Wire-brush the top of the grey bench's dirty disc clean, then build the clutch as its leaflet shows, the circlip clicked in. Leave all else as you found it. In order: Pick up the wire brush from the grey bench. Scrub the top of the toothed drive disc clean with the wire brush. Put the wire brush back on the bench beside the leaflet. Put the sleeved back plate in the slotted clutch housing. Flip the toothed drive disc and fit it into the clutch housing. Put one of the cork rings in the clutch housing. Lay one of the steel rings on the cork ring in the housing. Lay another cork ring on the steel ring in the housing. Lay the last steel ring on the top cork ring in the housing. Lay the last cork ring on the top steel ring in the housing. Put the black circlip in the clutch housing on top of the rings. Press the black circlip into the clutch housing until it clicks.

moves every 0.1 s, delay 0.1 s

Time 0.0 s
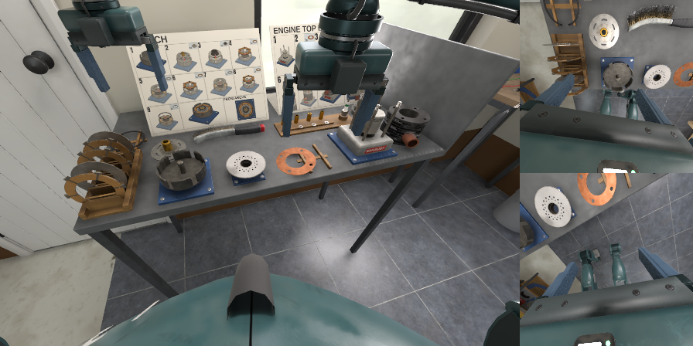C546 R529550323499600501600501503110e597507296 L436545354500600500600500504110e403503289

hold
R500497500 L500497500
R500491500e500491500 L500491500e500491500
R500486500e500485500 L500486500e500485500
R500487500e500485500 L500486500e499485500
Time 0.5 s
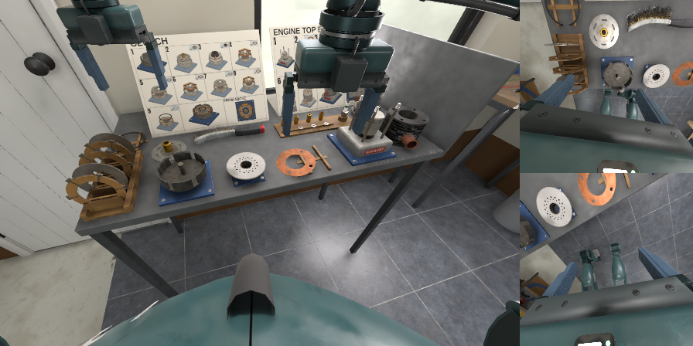C546 R529550323499600501600501503110e597508296 L436544354500600500600500504110e403504288

R500493500 L500493500e499492500
hold
hold
hold
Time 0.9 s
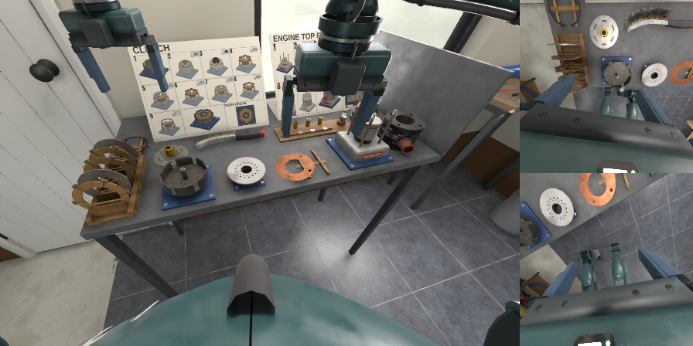C546 R529551323499600501600501503110e597507296 L436545354500600500600500504110e403503289

L500499500
hold
B503502507
B509507522
R499500501 B517513540
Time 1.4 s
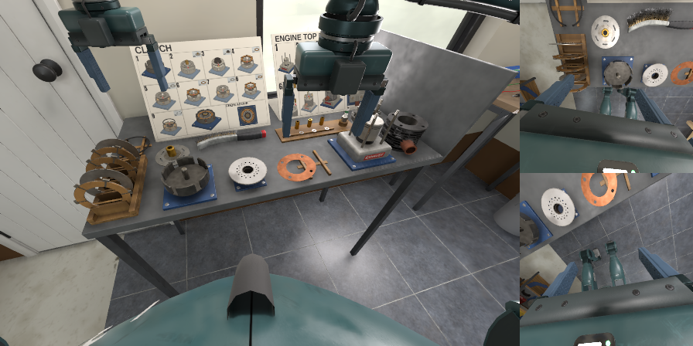C546 R529550323499600501600501503110e598507295 L436544354500600501600500504110e403503289

B522517553
B524518557
B522517554
B518514543
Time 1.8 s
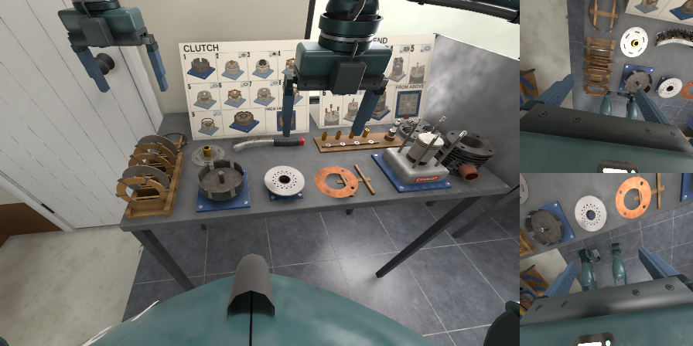C546 R529550323499600501600501503110e600507293 L436545354500600500600500504110e405503289

B511508527
hold
hold
hold
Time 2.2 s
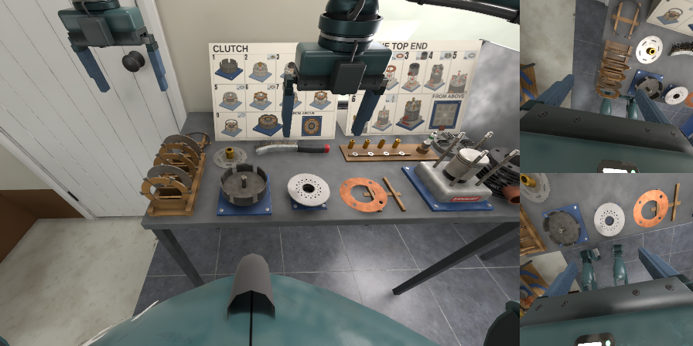C546 R529550323499600500600501503110e597507296 L436545354500600500600500504110e403503288

hold
hold
hold
hold
R501504507500505500500
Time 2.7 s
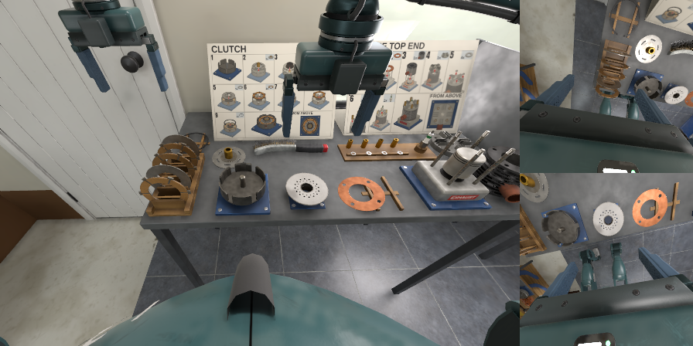C546 R529550323499600501600501503110e597507296 L436545354500600500600500504110e403503289

R502508515500512500500
R502512523500519500500
R503516529500524500460
R503518533500526500460
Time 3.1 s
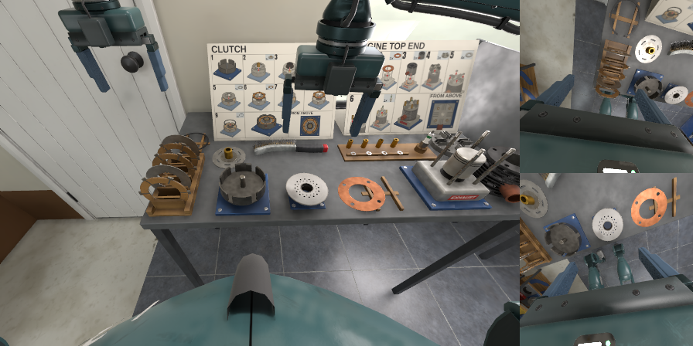C546 R530553329499600501599501486110e596509298 L436545354500600500600500504110e403503289

R504517533500526499460
R504517532501526499460
R503517533501527500460e488504508
R503517533500527500465
